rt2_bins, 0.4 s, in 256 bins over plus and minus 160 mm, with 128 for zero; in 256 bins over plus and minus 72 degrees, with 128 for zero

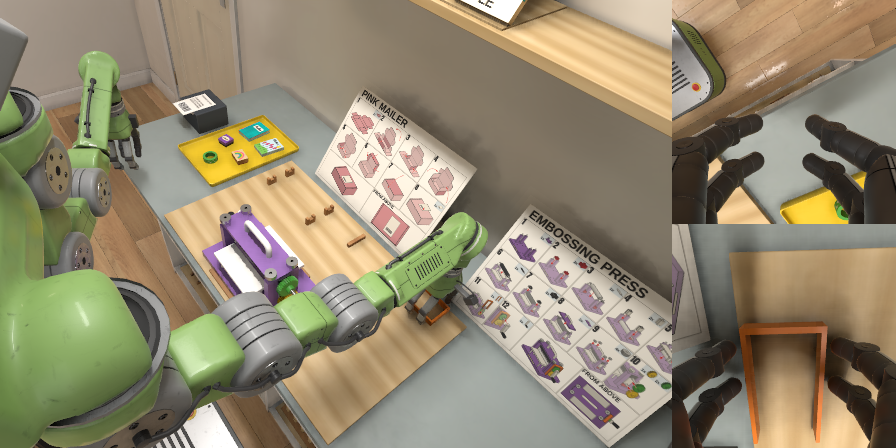R 695 -211 28, 0 0 -100, -100 0 0, 77, tips 18 -47 147, 18 47 147, -18 46 146, -18 -46 147. L 301 554 114, 0 -1 -100, 50 87 -1, 34, tips 19 25 147, 18 -25 147, -18 -25 147, -18 25 146. Base. Camera 120 -441 895, 47 48 -74, 78 -62 9

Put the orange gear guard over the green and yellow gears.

0 128 128 126 128 128 128 126 128 132 128 128 120 128 128 124 128 128 136 128 128 128 128 128 128 128 186 128 128 128 128 128 128 128 128 128 128 128 128 128 128 128
